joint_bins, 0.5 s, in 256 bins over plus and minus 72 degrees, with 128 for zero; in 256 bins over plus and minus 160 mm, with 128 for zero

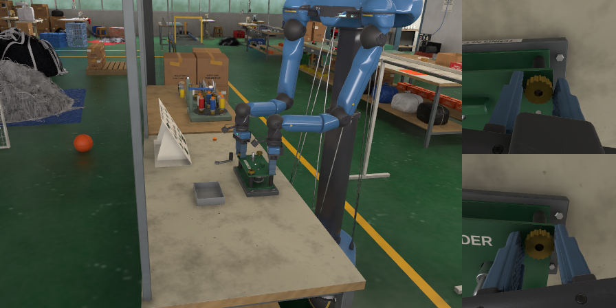R joints -2 0 97 0 -98 -162, 439 -201 909, 0 0 -100, -27 -96 0, 36. L joints -26 12 84 0 -96 162, 465 30 909, -1 0 -100, 69 72 0, 36. Torso joints 824. Base. Camera 1689 1078 1621, -63 -68 -37, -74 67 3

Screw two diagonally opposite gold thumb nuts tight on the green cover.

128 128 128 128 128 123 0 128 127 129 127 128 132 0 128 128 128 128
